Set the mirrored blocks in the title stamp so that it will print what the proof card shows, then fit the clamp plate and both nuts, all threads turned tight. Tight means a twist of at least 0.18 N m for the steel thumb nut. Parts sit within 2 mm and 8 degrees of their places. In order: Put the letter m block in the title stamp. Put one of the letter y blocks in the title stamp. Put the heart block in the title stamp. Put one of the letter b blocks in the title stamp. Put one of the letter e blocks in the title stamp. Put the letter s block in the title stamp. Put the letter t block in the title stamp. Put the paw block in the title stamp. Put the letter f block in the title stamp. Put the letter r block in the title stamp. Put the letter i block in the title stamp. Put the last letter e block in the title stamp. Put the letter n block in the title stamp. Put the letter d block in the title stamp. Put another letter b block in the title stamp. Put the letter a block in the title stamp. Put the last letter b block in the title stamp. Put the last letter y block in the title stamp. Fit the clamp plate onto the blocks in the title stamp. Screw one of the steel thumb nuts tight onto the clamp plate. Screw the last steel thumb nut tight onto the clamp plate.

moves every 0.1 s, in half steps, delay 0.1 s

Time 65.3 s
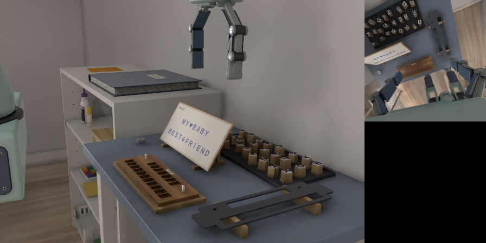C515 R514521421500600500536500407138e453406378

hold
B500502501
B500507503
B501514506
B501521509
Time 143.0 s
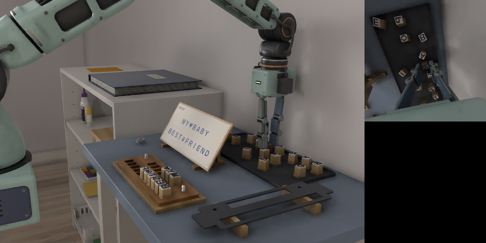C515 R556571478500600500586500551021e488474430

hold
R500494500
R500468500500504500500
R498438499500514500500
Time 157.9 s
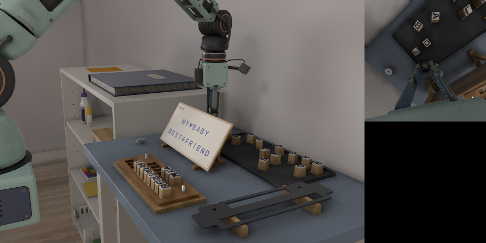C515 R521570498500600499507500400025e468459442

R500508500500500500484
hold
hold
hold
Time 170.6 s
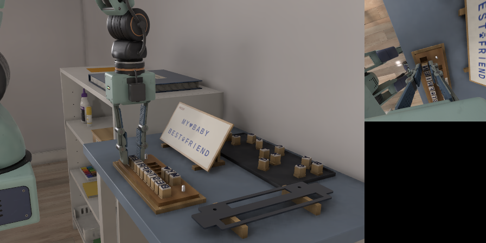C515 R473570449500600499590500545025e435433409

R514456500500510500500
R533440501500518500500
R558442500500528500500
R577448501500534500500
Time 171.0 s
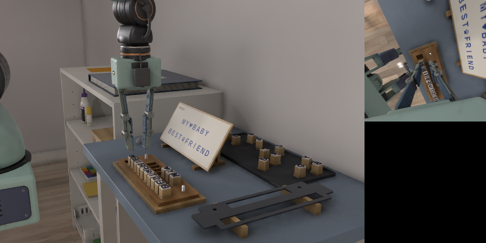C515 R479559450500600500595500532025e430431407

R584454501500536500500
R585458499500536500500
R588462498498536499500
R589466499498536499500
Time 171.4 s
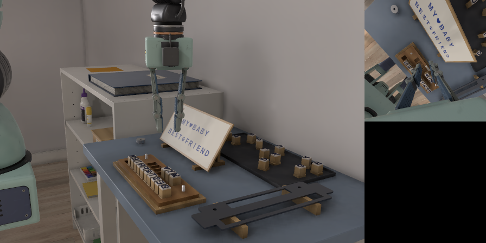C515 R498549449500600500600500505025e437433408

R588470501500534500500
R591474500501536498500
R592480499501536498500
R594488500498536499500
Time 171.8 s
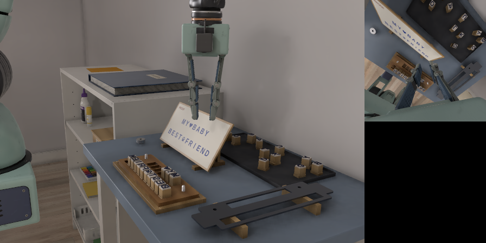C515 R517544450500600500598500479025e449437410

R597498499498536499500
R594510500501536498500
R589524499501536498500
R577546501499536497500
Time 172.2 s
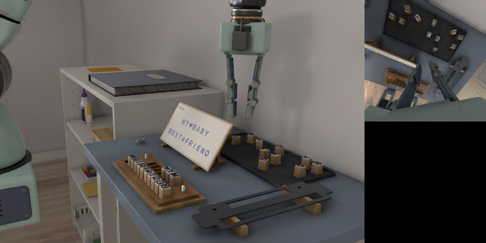C515 R537545450499600500588501453025e464445414

R562568501499536497500
R540576501501532498500
R520574499501526498500
R507556500499516497500
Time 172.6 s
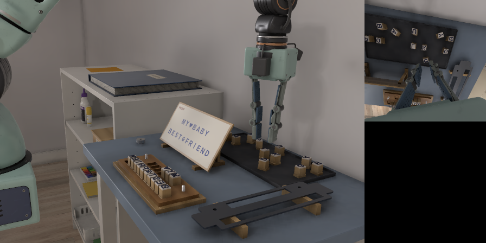C515 R547560450499600500575500434025e475454418

R500534500
R500516500
hold
hold
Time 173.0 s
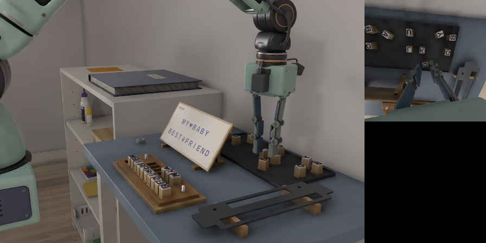C515 R547565450500600499573499432025e476455419

hold
R499510502
R499522502
R500528500
R500524500
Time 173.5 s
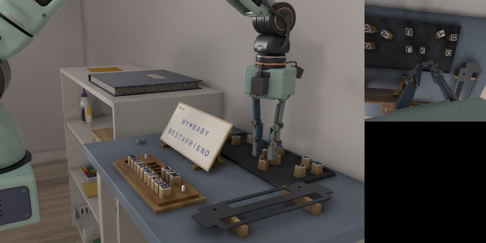C515 R547568450500600499573499432025e477457420

R500514500
R500506500
R500502500
R500502500500500500484
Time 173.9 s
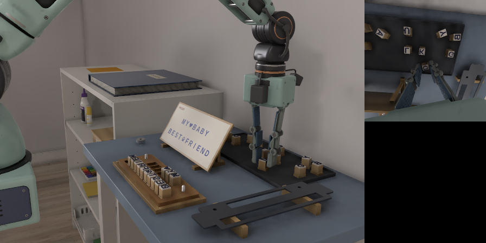C515 R547571450500600499573499432025e478457420

hold
hold
hold
R500494500
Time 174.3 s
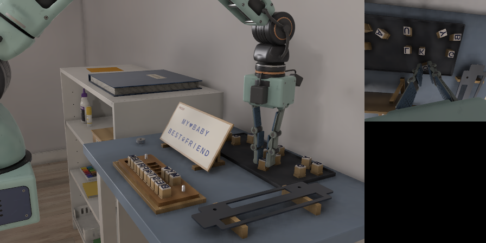C515 R547571450500600499573499432017e478457420

R500464500500498500500
R499430502502492501500
R489406502502480501500
R473404501500468500500
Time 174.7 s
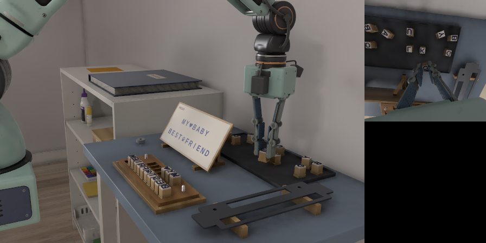C515 R547561450500600500576500435017e473453418

R450410503500462500500
R430424504499462502500
R415444506499462502500
R402462507499462502500
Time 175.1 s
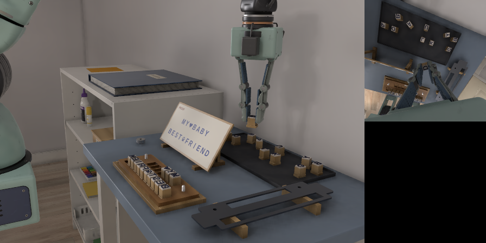C515 R535543451501600500591499458017e459442413

R396480508499462502500
R392492507499462502500
R392504507499462502500
R395514507501462503500
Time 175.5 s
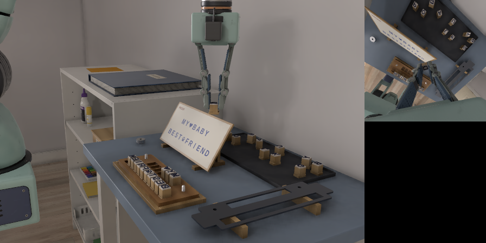C515 R512539452501600499599499486017e441434409

R397522506501462503500
R397528506501462503500
R399536507499462502500
R402546507499462502500
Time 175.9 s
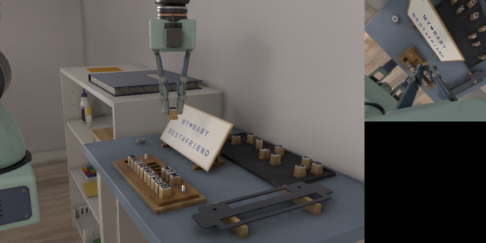C515 R490545453501600500599499515017e428431406

R410558505499462502500
R426568503502466501500
R450574503502474501500
R474572502502486501500
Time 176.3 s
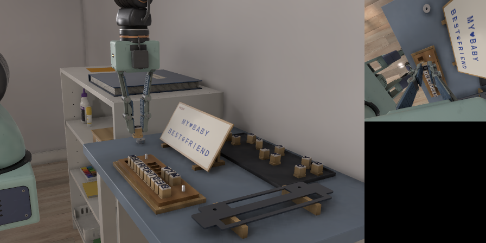C515 R472558454501600499591500540017e427431407

R492552502501494503500
R498526499500498500500
hold
R500502500
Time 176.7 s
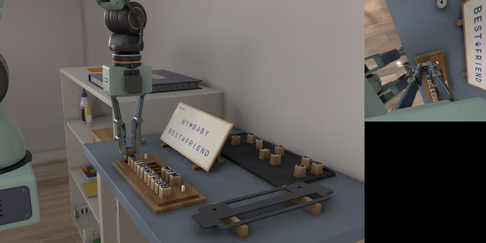C515 R470568454500600500589500545017e433432410

hold
hold
R501502498
R501506498
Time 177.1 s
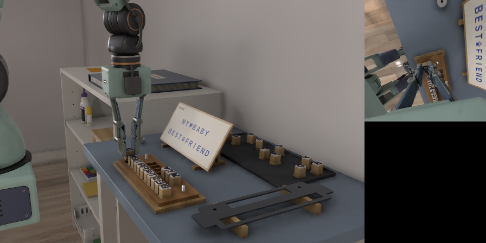C515 R470568454500600500589500545017e433432410

R501508498
R502508501
R500508500
R500508500
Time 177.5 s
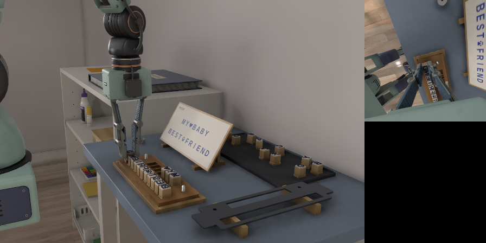C515 R470569454500600500589500545017e434433411

R500506500
R500502500
hold
hold
R500500500500500500510
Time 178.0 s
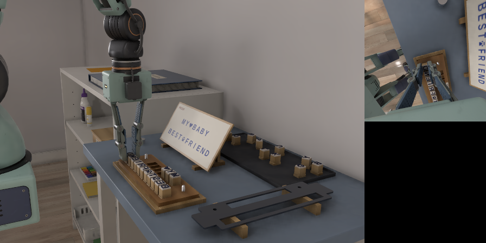C515 R470570454500600500589500545017e435433411

R500500500500500500508
hold
hold
R503482499500504500500
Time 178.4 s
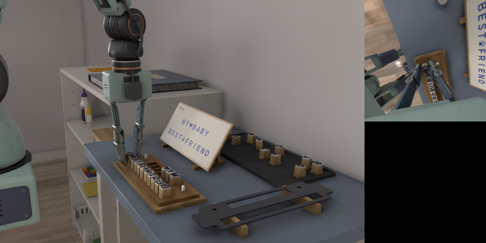C515 R470570454500600500589500545025e435433411

R507448500500512500500
R523424498500520500500
R549418494500530500500
R575428492499536502500
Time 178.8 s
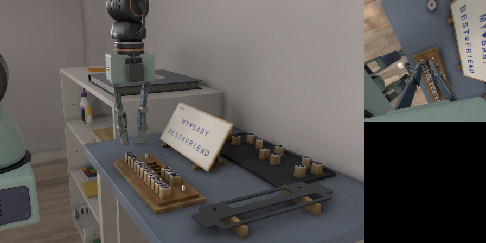C515 R476556453501600500595499531025e426431406

R592444489499540502500
R602460488500540500500
R604472488500538500500
R608478486500540500500
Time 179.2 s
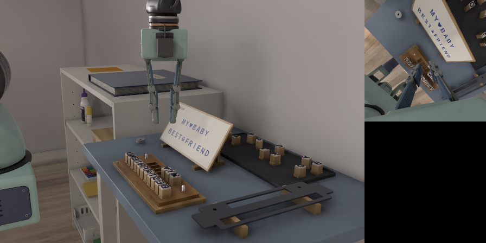C515 R496546451500600500600500503025e435432407

R608484486498540499500
R608490486498538499500
R610496487499538497500e575528507
R610502487501538498500
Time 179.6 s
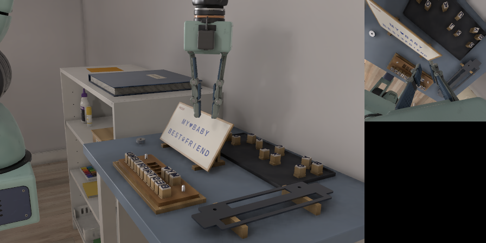C515 R520543448499600499596500473025e451437410

R608506486501538498500
R607510487499538497500
R607514487499538497500
R607520487499538497500
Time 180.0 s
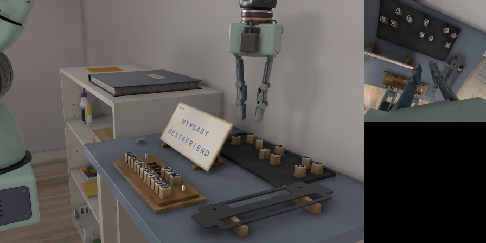C515 R543545446499600499585500447025e468447413

R604528488501538498500
R600536487501538498500
R597546488499538497500
R580558491499536497500
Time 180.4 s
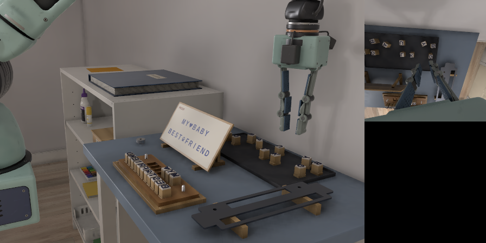C515 R565552443499600500566500425025e485463416

R557568494499530497500
R533558498499520497500
R512538501
R502518501
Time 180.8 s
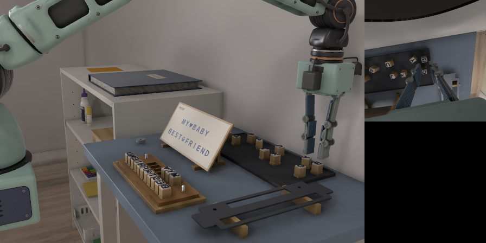C515 R573564442499600499554500416025e492474418

R500504500501500498500
hold
hold
R499500502
